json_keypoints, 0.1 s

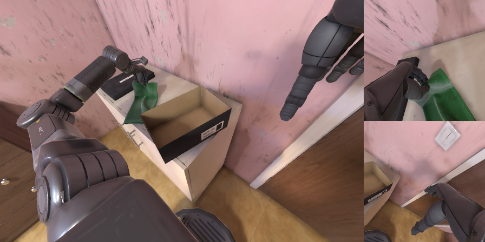R 365 52 343, 0 0 -100, 100 0 0, 96, tips 15 -12 123, 21 106 124, 4 106 125, -13 107 122, -28 104 102. L 413 664 89, 1 1 -100, -82 -57 -1, 3, tips 17 -41 122, 21 -60 126, 4 -59 125, -13 -53 122, -28 -55 109. Camera 130 61 483, 42 50 -76, 68 -72 -11
{"right": {"points": [365.6, 52.0, 463.3, 307.4, 51.8, 343.4, 423.4, 52.0, 343.2], "thumb": [14.9, -12.0, 123.1], "index": [21.1, 105.6, 124.2], "middle": [3.9, 106.3, 125.3], "ring": [-12.6, 106.7, 121.6], "little": [-28.2, 104.3, 102.2]}, "left": {"points": [412.0, 663.7, 209.4, 403.9, 657.8, 89.3, 422.9, 671.0, 89.6], "thumb": [16.7, -41.3, 122.5], "index": [21.1, -60.2, 126.2], "middle": [4.1, -58.7, 125.4], "ring": [-12.7, -53.1, 121.8], "little": [-27.5, -54.6, 109.3]}}

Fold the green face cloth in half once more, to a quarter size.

{"right": {"points": [365.5, 52.1, 463.2, 307.4, 52.0, 343.3, 423.4, 52.1, 343.2]}, "left": {"points": [384.9, 642.8, 222.4, 379.7, 639.1, 102.2, 396.1, 650.5, 102.8], "thumb": [18.6, -63.3, 112.5], "index": [20.1, -42.7, 119.7], "middle": [4.3, -50.3, 121.6], "ring": [-12.6, -52.7, 121.7], "little": [-27.5, -54.4, 109.3]}}
